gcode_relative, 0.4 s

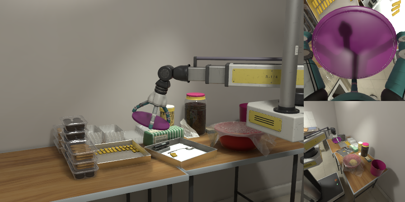R 473 483 225, 21 24 -95, -78 -54 -31, 142, tips 0 -102 133, 88 51 134, -87 50 135. Camera -907 1098 614, 90 -40 -19, -41 -91 -1

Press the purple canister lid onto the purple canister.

G91 G1 X53.7 Y-64.3 Z26.1 A10.4 B-9.0 C-8.4 S142.1
